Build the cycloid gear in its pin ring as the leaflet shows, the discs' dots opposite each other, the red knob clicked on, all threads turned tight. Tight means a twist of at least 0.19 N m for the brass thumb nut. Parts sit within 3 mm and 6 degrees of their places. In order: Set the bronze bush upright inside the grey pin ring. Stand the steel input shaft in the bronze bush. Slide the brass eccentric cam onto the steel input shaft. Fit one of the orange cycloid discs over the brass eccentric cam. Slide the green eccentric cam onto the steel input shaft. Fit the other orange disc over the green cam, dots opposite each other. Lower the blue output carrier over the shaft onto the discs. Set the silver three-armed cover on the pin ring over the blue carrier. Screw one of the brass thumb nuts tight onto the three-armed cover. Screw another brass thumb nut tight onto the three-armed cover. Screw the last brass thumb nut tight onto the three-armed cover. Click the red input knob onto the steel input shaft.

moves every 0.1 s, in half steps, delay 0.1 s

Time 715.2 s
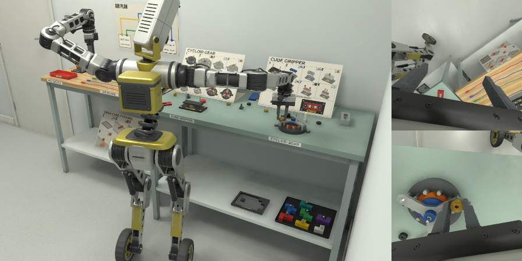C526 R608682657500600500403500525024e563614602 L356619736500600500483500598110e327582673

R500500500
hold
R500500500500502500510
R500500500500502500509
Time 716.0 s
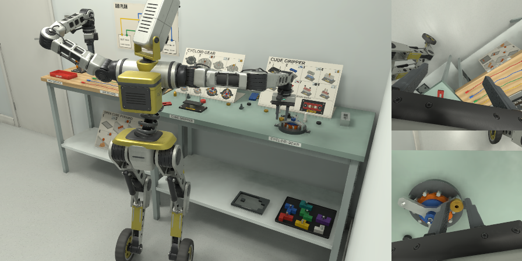C526 R608682657500600500404500528033e563614602 L356619736500600500483500598110e327582673

R477438530500466500509e503506504
R456446562500432500500e512510520
R439468584498408500500
R436490588498398500500
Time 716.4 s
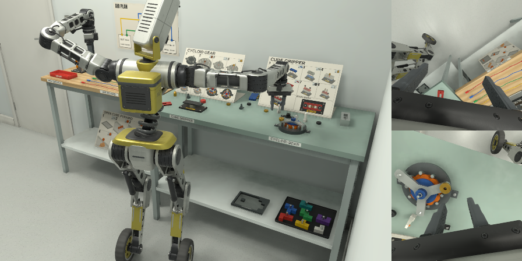C526 R602671666500600500400500493042e564615603 L356619736500600500483500598110e327582673

R439504582500396500500
R444510577500396500500
R446510574500396500500
R448508572500396502500
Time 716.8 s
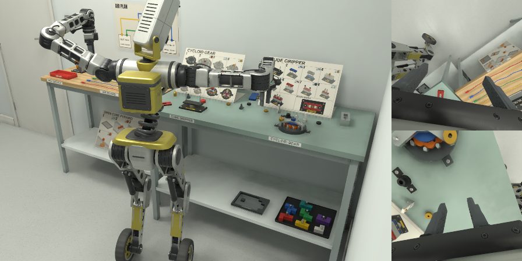C526 R589671684500600499433500426042e568617613 L356619736500600500483500598110e327582673

R449508570500398502500
R449508568500398500500
R449508568502396500500
R449508568502396500500
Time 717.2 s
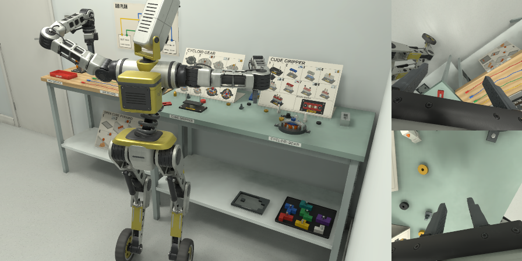C526 R579673699500600499503499400042e572620626 L356619736500600500483500598110e327582673

R449508570500396500500
R450508572500396500500e501510575
R446508574500396500500e497506576
R444508577500396500500
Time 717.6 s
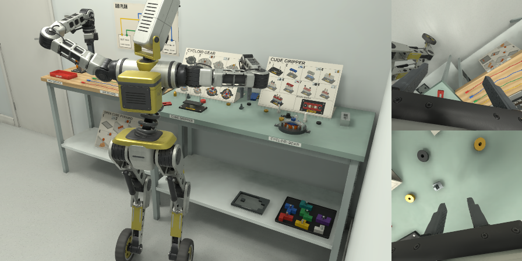C526 R568675714500600500572500430042e573623640 L356619736500600500483500598110e327582673

R439510582500398500500
R435510591500398502500
R437510584502412502500
R449508568502440500500
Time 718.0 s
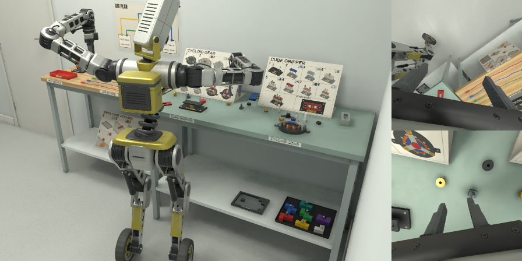C526 R557676730500600499599500489042e570625659 L356619736500600500483500598110e327582673

R467506544502468500500
R485502521500486500500
hold
hold
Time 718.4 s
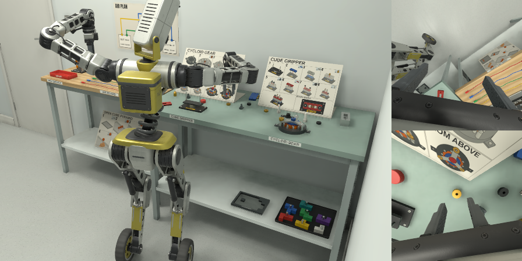C526 R549678740500600499598500520042e566627670 L356619736500600500483500598110e327582673

hold
R500518500502468500500
R500536498502434500500
R500542498500418500500
R500540500500416500500
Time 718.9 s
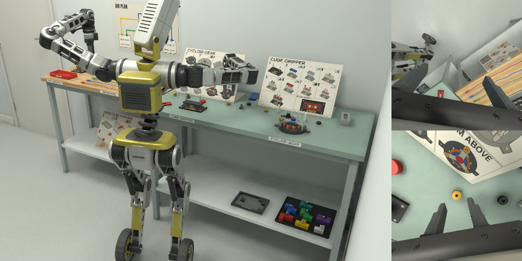C526 R549681740500600500591500542042e566628670 L356619736500600500483500598110e327582673

R500542500500430500500
R500546498500450500500
R500538500500472500500
R500528500500490500460
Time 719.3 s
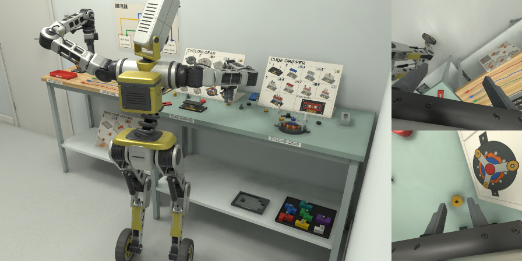C526 R549690740500600500559500580042e565631670 L356619736500600500483500598110e327582673

R500514500500498500460
R500506500500500500476
hold
hold
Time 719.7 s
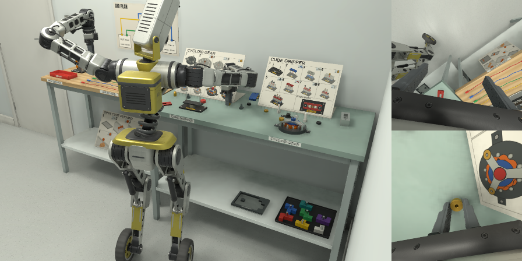C526 R549693740500600500555500583024e565632670 L356619736500600500483500598110e327582673

hold
R500474498500502500500
R503440495e507472495
R520406484500498500500e515460479
R539400469500494500500e519458468
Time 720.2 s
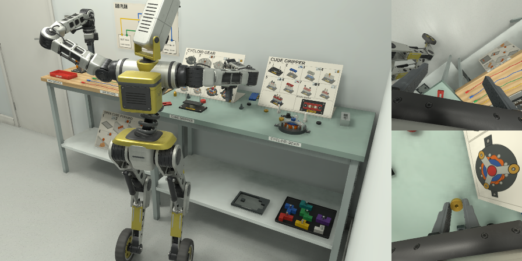C526 R550685739500600500555500583024e566630669 L356619736500600500483500598110e327582673

R566422448500488500500
R585454430498482500500
R596480420498478500500
R598494420500476500500
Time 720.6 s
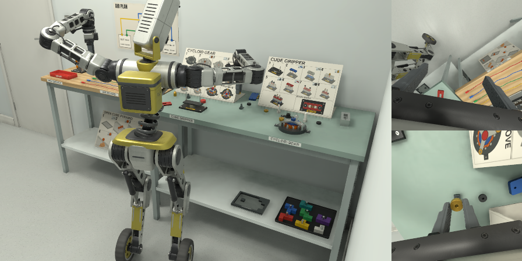C526 R565671727500600500546500589024e570623658 L356619736500600500483500598110e327582673

R598500420500476500500
R599500418498474500500
R599500418498472500500
R600500420500472500500
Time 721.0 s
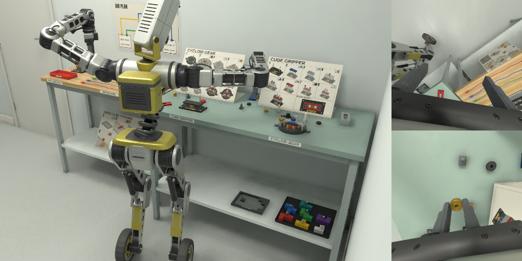C526 R585671709500600500529500596024e573622640 L356619736500600500483500598110e327582673

R600500420500472498500
R600500420500472498500
R598500420500474498500
R597500418500476500500
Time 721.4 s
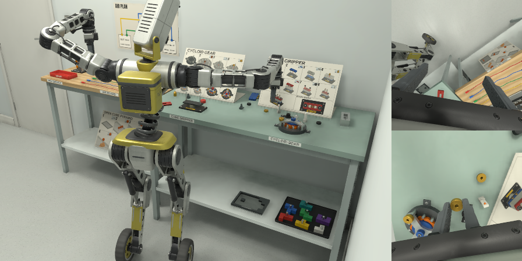C526 R606671692500600500509500600024e572620629 L356619736500600500483500598110e327582673

R597500418500478500500
R594500423500480498500
R575504440500486498500
R550506459500492498500
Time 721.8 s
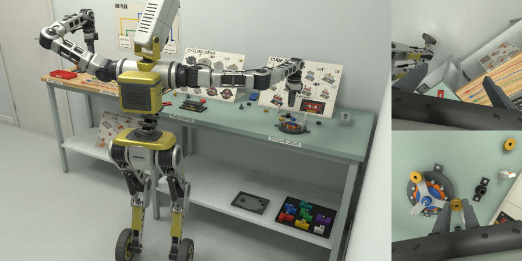C526 R626671674500600500494500600024e572620627 L356619736500600500483500598110e327582673

R527504479
R513502492498498498500
hold
hold
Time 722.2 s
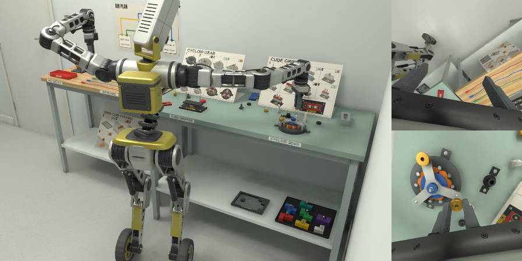C526 R631672670500600500492500600024e572620628 L356619736500600500483500598110e327582673

hold
R500522500502474500500
R500544500502450500500
R502546498500462500500
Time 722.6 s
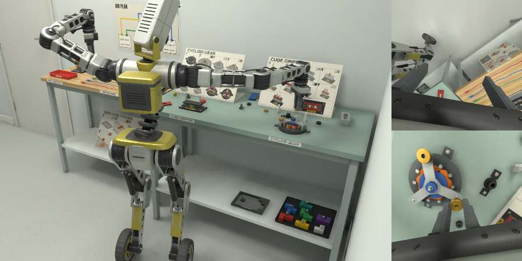C526 R631673670500600500485500599024e572620628 L356619736500600500483500598110e327582673

R500530500
R500514500
R500504500500500500500
hold
